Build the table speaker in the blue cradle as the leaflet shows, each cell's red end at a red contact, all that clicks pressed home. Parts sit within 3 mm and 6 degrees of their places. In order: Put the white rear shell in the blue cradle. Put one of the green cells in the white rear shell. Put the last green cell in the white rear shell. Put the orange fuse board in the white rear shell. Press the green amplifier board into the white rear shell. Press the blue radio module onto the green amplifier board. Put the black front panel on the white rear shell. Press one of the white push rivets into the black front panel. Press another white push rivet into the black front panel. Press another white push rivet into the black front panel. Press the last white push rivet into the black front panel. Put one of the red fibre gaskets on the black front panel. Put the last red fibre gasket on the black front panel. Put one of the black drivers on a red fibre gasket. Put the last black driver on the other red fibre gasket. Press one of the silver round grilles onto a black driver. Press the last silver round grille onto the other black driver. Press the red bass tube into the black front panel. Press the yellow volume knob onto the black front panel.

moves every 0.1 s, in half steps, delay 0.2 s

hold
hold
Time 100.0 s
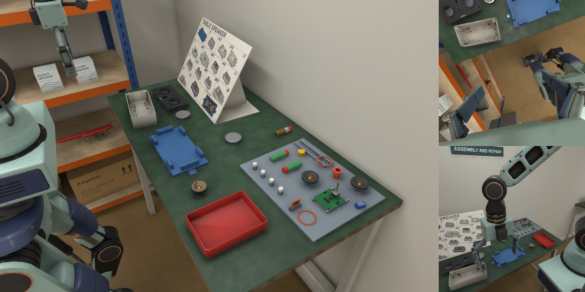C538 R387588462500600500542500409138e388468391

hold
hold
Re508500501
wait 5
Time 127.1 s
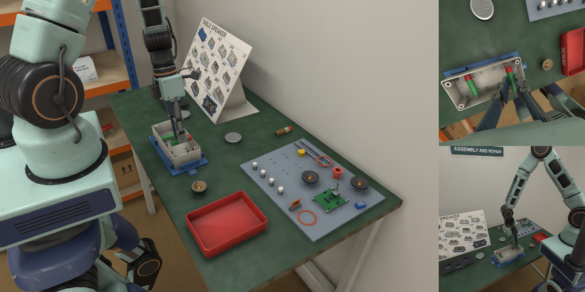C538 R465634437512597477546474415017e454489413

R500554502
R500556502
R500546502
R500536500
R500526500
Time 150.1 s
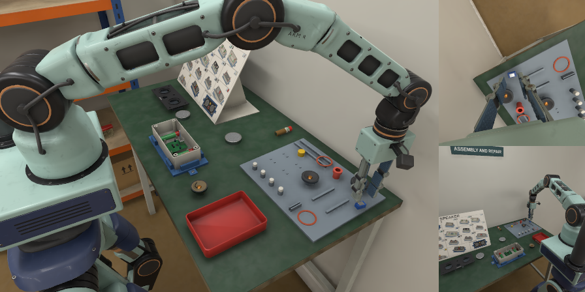C538 R585643383499600500404499471034e509532372

hold
hold
R498516500
R498534500502500500500
R498538500
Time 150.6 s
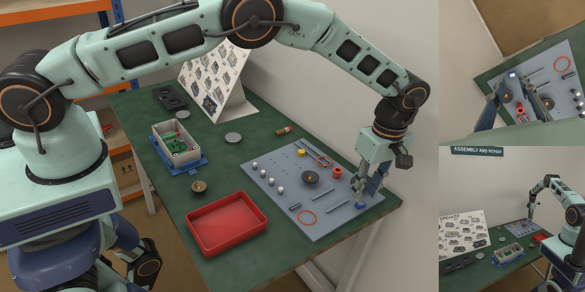C538 R585644383500600500404500471034e509532373

R498528498
R500514500
hold
hold
hold
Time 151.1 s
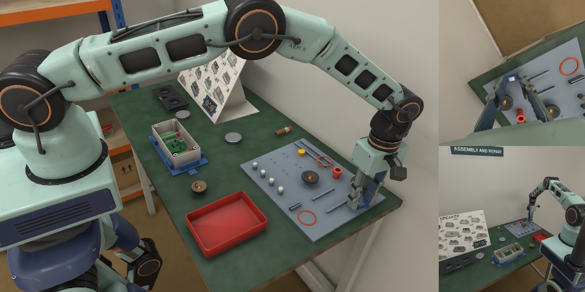C538 R585650383500600500404500471034e510536372

R500500500500500500466
hold
hold
hold
hold
hold
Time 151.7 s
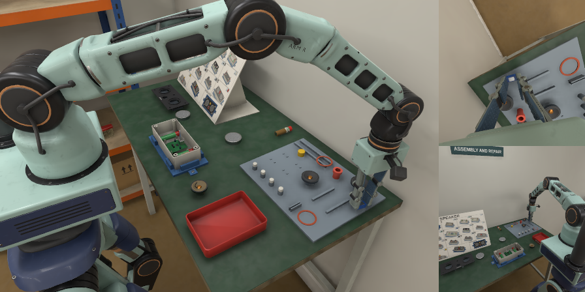C538 R585650383500600500404500471023e510536372

R494488501500498500500
R487468506500496500500
R463452519500486500500
R427450536500472500500
R401454549498460500500
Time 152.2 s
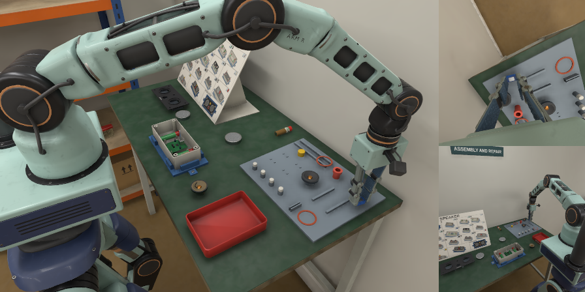C538 R581644385500600501406501467023e507528373

R390464555498456500500
R386474555498456502500e451420511
R384478556501456504500
R386482555501454504500
R386484555500454502500
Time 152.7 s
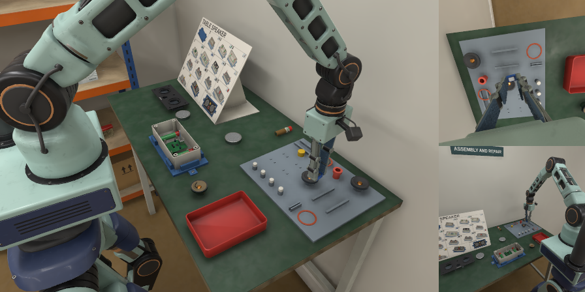C538 R552635399501600500426501432023e493502377

R384486556498454502500
R382488556498454502500
R384490556500454502500
R386490555500456502500
R386492555500456502500
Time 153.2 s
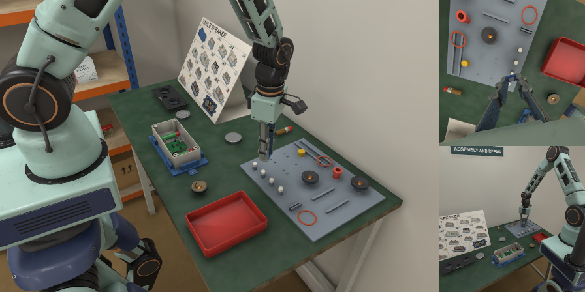C538 R520631415501600500462501407023e479490383

R385494558500454502500
R382494556500454500500e458482526
R384494556500454500500e458486528
R384496556500454502500
R386498555500456502500
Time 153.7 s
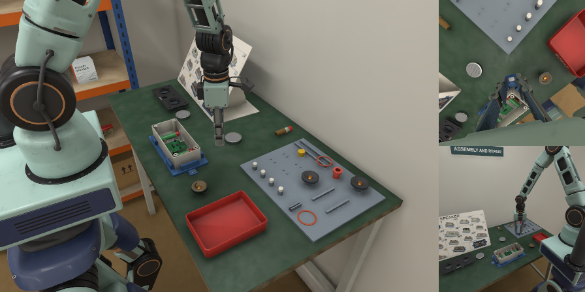C538 R488629430502600500505500400023e466483392

R390502553498456502500
R392504552500458502500
R410508543500466502500
R440510527500476502500
R468508516500486502500
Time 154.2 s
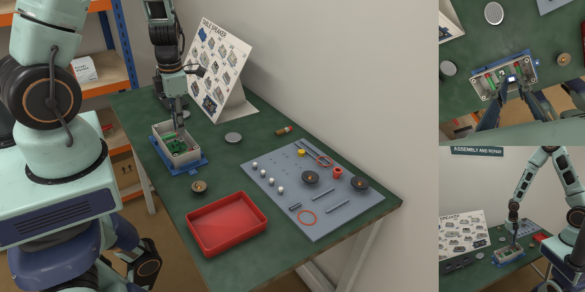C538 R460630444501600500543500410023e455483403

R489504506
hold
hold
hold
hold
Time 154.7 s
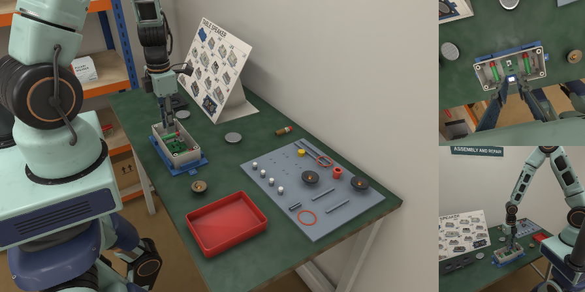C538 R456631446500600500548500413023e455484405

R500526502
R501554504500502500500
R501566504
R500560500
R500546498
R500532500
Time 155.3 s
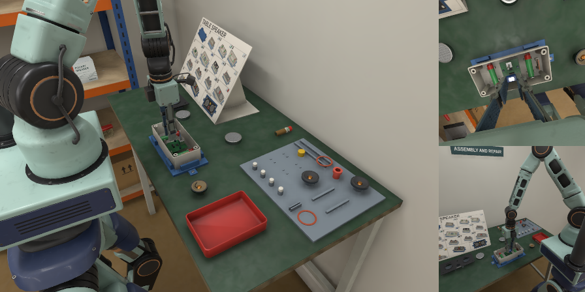C538 R456642447500600500548500412023e456492416

R500526498
R500528498
R500526498498500500500
hold
hold
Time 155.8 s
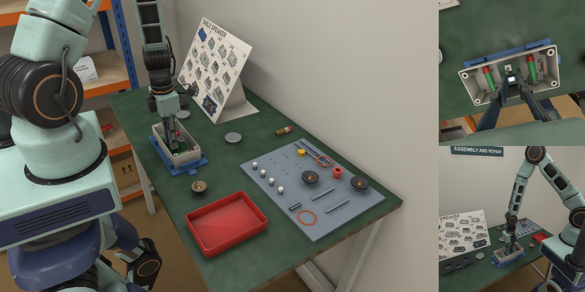C538 R456647447501600501548500412023e455494420

R500514500
R500502500
R500496500
R500492500
hold
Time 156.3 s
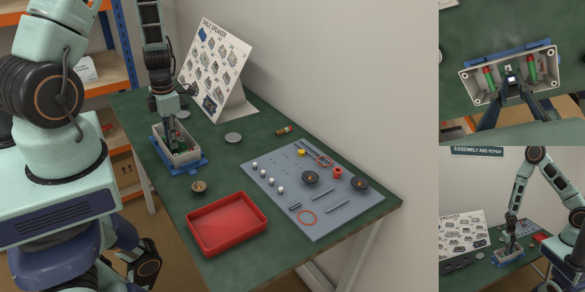C538 R456647447500600500548500412023e455494419

hold
hold
hold
hold
R500502500
